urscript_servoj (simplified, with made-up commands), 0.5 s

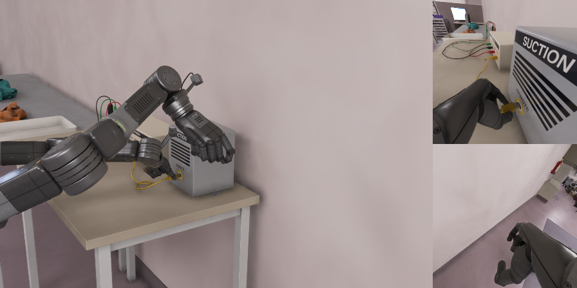R joints 139 48 -109 80 -104 100 -84, 557 -402 295, 25 9 -96, 34 -94 0, 29, tips 15 16 107, 16 78 107, 7 44 74, -10 40 66, -22 39 59. L joints 87 1 -75 52 23 -103 145, 705 101 60, 63 1 -78, 3 -100 0, 6, tips 15 -30 125, 16 -59 126, 7 -44 65, -10 -42 58, -22 -41 53. Torso joints 242. Base. Camera -56 -1349 702, 52 80 -31, 84 -54 2
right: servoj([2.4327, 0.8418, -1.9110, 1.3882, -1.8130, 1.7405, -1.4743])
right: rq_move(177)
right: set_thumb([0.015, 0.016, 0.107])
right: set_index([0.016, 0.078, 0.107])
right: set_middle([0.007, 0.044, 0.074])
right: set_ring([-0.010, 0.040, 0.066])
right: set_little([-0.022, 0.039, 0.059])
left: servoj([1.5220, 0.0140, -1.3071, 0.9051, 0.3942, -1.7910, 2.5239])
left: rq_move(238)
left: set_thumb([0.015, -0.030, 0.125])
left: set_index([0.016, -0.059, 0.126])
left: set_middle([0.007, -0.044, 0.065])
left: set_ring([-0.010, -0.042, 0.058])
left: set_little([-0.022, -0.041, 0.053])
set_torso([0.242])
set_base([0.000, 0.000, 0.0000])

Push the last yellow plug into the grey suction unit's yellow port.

right: servoj([2.4342, 0.8434, -1.9107, 1.3910, -1.8132, 1.7416, -1.4735])
right: rq_move(176)
right: set_little([-0.021, 0.039, 0.059])
left: servoj([1.5099, 0.0453, -1.3018, 0.9864, 0.3902, -1.8345, 2.5425])
left: rq_move(255)
left: set_thumb([0.019, -0.042, 0.122])
left: set_index([0.018, -0.047, 0.122])
left: set_middle([0.006, -0.045, 0.063])
left: set_ring([-0.010, -0.043, 0.057])
left: set_little([-0.022, -0.042, 0.052])
